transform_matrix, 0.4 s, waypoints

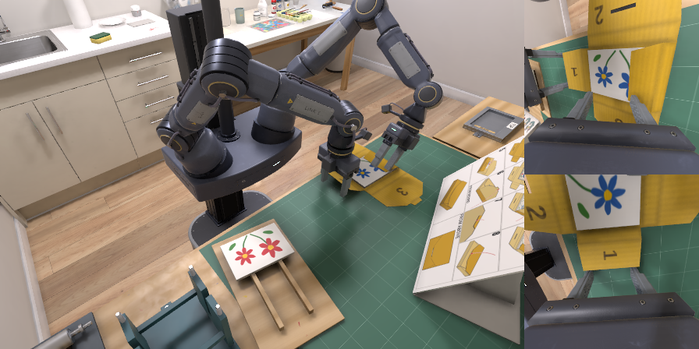R 419 78 25, 0 0 -100, 100 -6 0, 68. L 466 236 44, -6 -52 -85, 15 84 -53, 68. Base. Camera 798 -456 637, -60 44 -67, 62 79 -4
right matrix: 0.060 0.998 0.003 0.419 0.998 -0.060 -0.003 0.078 -0.002 0.003 -1.000 0.025; gripper: 0.068
left matrix: -0.987 0.148 -0.058 0.466 0.156 0.837 -0.525 0.236 -0.029 -0.527 -0.849 0.044; gripper: 0.068
base: 0.000 0.000 0.000

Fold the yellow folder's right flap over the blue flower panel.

right matrix: 0.059 0.998 0.009 0.420 0.982 -0.060 0.179 0.086 0.179 -0.002 -0.984 0.032; gripper: 0.028
left matrix: -0.987 0.146 -0.060 0.466 0.156 0.834 -0.529 0.237 -0.027 -0.531 -0.847 0.039; gripper: 0.070
